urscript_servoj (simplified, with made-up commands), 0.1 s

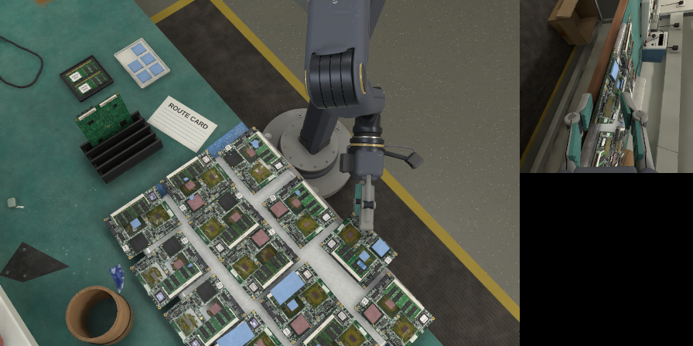R joints -42 85 23 126 5 -97 69, 316 367 33, 60 69 -40, 27 30 92, 40. Camera 663 422 925, -27 -26 -93, -77 64 4
servoj([-0.7414, 1.4809, 0.3935, 2.2011, 0.0921, -1.6966, 1.1976])
rq_move(149)

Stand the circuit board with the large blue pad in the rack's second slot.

servoj([-0.7529, 1.4753, 0.3814, 2.1849, 0.0977, -1.6777, 1.2128])
rq_move(255)
